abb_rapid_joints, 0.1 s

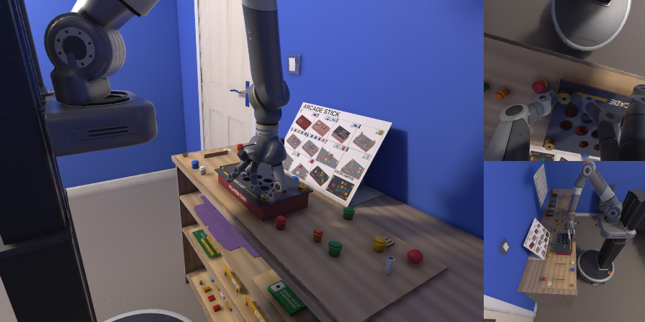R joints 26 40 11 129 -38 16 -88, 436 -104 95, 0 0 -100, -17 99 0, 22, tips 0 -24 176, 30 122 159, 0 22 179, -30 124 157. Torso joints 871. Base. Camera -5 -688 477, 49 79 -36, 85 -53 1
MoveAbsJ [26.2,40.1,11.5,129.4,-38.0,15.5,-87.7], vmax, fine, tool0;
g_MoveTo 22.2;
Set_thumb [0.0,-24.0,175.8];
Set_index [30.3,122.3,159.2];
Set_middle [0.0,21.5,178.5];
Set_ring [-30.3,124.3,157.4];
Set_torso [870.5];
Set_base [0.0,0.0,0.0];

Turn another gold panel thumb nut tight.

MoveAbsJ [26.0,40.1,11.2,129.4,-37.4,15.4,-86.7], vmax, fine, tool0;
g_MoveTo 7.6;
Set_thumb [0.0,-21.0,174.8];
Set_index [30.3,123.3,158.2];
Set_middle [0.0,12.5,175.5];
Set_ring [-30.3,123.3,158.4];
Set_base [0.1,0.0,0.0];
